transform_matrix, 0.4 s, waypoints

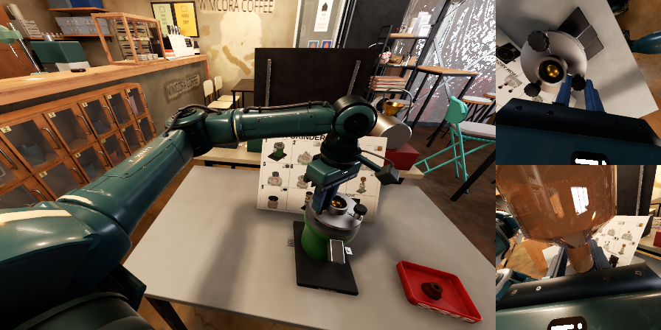R 478 -301 312, 17 98 1, 98 -17 0, 42. L 447 29 218, 0 0 -100, -84 54 0, 24. Base. Head 29 35. Camera 107 42 530, 72 39 -57, 48 -88 0
right matrix: -0.005 0.985 0.175 0.478 -0.005 -0.175 0.985 -0.301 1.000 0.004 0.006 0.312; gripper: 0.042
left matrix: -0.541 -0.841 -0.004 0.447 -0.841 0.541 -0.003 0.029 0.005 0.002 -1.000 0.218; gripper: 0.024
base: 0.000 0.000 0.000
head: 0.501 0.606

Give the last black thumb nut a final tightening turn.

right matrix: -0.008 0.984 0.179 0.478 -0.009 -0.179 0.984 -0.301 1.000 0.006 0.011 0.314; gripper: 0.032
left matrix: -0.846 -0.534 0.000 0.447 -0.534 0.846 -0.008 0.028 0.005 -0.007 -1.000 0.219; gripper: 0.015
base: 0.000 0.000 0.001
head: 0.487 0.592
